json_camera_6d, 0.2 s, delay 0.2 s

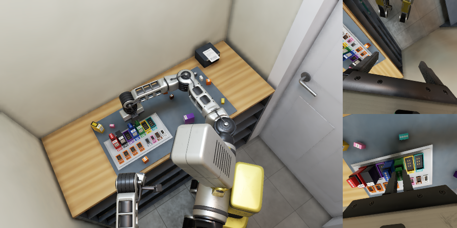R -190 34 1336, 6 48 88, 85 -49 21, 15. L -120 310 949, 6 48 88, -24 86 -45, 110. Base. Camera 1301, -6 -48 -88
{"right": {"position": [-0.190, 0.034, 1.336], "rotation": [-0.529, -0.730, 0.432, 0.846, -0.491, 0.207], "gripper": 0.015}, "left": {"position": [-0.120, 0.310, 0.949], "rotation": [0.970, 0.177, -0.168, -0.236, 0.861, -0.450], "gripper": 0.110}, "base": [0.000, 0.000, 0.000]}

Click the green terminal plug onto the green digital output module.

{"right": {"position": [-0.188, 0.046, 1.357], "rotation": [-0.529, -0.730, 0.433, 0.846, -0.491, 0.206], "gripper": 0.000}, "left": {"position": [-0.120, 0.310, 0.949], "rotation": [0.970, 0.177, -0.168, -0.236, 0.861, -0.450], "gripper": 0.110}, "base": [0.000, 0.000, 0.000]}
